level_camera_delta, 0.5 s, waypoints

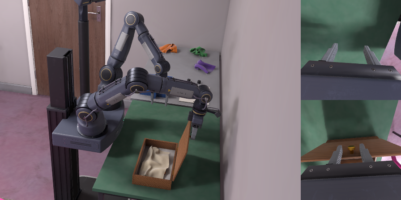R 271 956 1428, -9 100 1, -17 0 -99, 46. L 116 1000 1799, 0 100 -1, -99 0 16, 70. Base. Camera 1968, 3 48 88, 100 -7 0

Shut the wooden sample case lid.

R500518500500500500500 L500500500500500499500 B500499500
